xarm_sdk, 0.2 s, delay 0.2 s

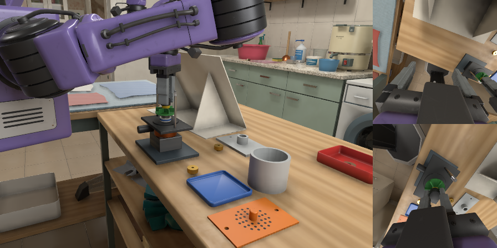R 408 -119 155, 0 0 -100, 90 44 0, 26. L 489 144 259, 0 0 -100, 0 -100 0, 94. Base. Camera -65 -711 328, 65 70 -31, 74 -68 2
right.set_servo_cartesian([408.0, -119.3, 154.7, -179.8, 0.1, 116.4])
right.set_gripper_position(231)
left.set_servo_cartesian([489.5, 144.0, 259.2, -179.9, 0.0, 0.0])
left.set_gripper_position(850)
base.move(0.0, 0.0, 0.0)

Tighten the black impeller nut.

right.set_servo_cartesian([407.7, -116.7, 154.5, -179.9, 0.2, 54.9])
right.set_gripper_position(0)
left.set_servo_cartesian([490.0, 145.6, 259.0, -180.0, 0.0, 0.0])
base.move(0.1, 0.0, 0.0)
